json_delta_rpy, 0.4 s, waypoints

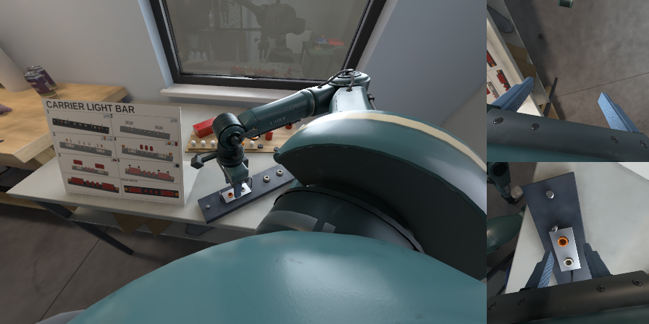R 290 -276 58, 0 0 -100, 92 -39 0, 51. L 482 231 285, 0 0 -100, 0 100 0, 110. Base. Head -52 46. Camera 79 -63 474, 43 -55 -72, -78 -62 0

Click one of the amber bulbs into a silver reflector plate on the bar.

{"right": {"position": {"x": 41.6, "y": -65.5, "z": 38.7}, "rotation": {"roll": 0.0, "pitch": 0.1, "yaw": -0.1}, "grip": 0.29}, "left": {"position": {"x": 0.0, "y": -0.2, "z": 0.0}}, "base": {"forward": -0.1, "left": 0.2, "turn_left": 0.0}}
